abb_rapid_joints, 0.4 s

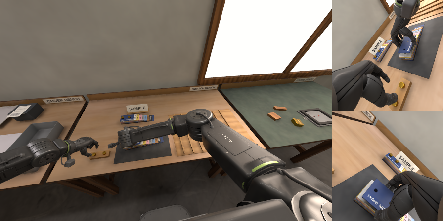R joints 70 0 -102 83 34 -73 93, 495 128 50, -1 3 -100, 100 9 -1, 52, tips 13 6 104, 18 71 105, 4 71 105, -11 71 102, -23 67 92. L joints 94 80 -122 119 63 -29 21, 442 300 95, 0 -1 -100, -86 50 0, 17, tips 13 -19 104, 13 -60 105, 5 -37 63, -8 -34 56, -18 -33 51. Torso joints 797. Base. Camera 134 -11 625, 70 -13 -71, -17 -98 0
T_ROB_R: MoveAbsJ [70.5,-0.2,-101.7,82.9,33.6,-73.1,93.1], vmax, fine, tool0;
T_ROB_R: g_MoveTo 52.3;
T_ROB_R: Set_thumb [12.7,6.1,104.4];
T_ROB_R: Set_index [17.6,71.2,105.4];
T_ROB_R: Set_middle [3.5,70.7,105.4];
T_ROB_R: Set_ring [-10.7,71.1,102.3];
T_ROB_R: Set_little [-23.1,67.3,91.8];
T_ROB_L: MoveAbsJ [94.2,80.3,-122.4,118.7,62.8,-29.1,20.6], vmax, fine, tool0;
T_ROB_L: g_MoveTo 16.5;
T_ROB_L: Set_thumb [12.8,-19.0,104.5];
T_ROB_L: Set_index [12.9,-59.7,105.2];
T_ROB_L: Set_middle [5.4,-36.7,62.8];
T_ROB_L: Set_ring [-8.4,-33.6,55.8];
T_ROB_L: Set_little [-18.0,-32.7,50.6];
Set_torso [797.0];
Set_base [0.0,0.0,0.0];

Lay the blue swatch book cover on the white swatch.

T_ROB_R: MoveAbsJ [68.9,-1.4,-100.3,81.2,32.2,-73.3,92.1], vmax, fine, tool0;
T_ROB_R: g_MoveTo 37.4;
T_ROB_R: Set_thumb [12.7,10.4,104.4];
T_ROB_R: Set_index [17.6,69.4,105.4];
T_ROB_R: Set_middle [3.5,69.4,105.3];
T_ROB_R: Set_ring [-10.7,71.6,102.2];
T_ROB_R: Set_little [-23.0,67.7,91.8];
T_ROB_L: MoveAbsJ [94.1,80.3,-122.4,118.6,62.8,-29.0,20.6], vmax, fine, tool0;
T_ROB_L: Set_thumb [13.0,-19.2,104.5];
T_ROB_L: Set_index [12.8,-59.7,105.2];
T_ROB_L: Set_middle [4.5,-36.7,62.4];
T_ROB_L: Set_ring [-8.4,-33.6,56.0];
T_ROB_L: Set_little [-17.7,-32.7,50.7];
